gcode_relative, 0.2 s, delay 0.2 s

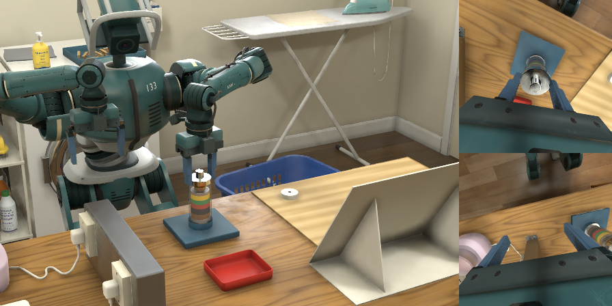R 376 -181 207, 0 0 -100, 0 100 0, 110. L 503 40 153, 0 -1 -100, -15 99 -1, 57. Base. Camera 2027 -637 902, -83 41 -38, 45 89 0

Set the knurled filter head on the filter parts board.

T2 G91 G1 X-0.1 Y0.6 Z-0.2 A0.3 B-0.1 C23.9 S47.3
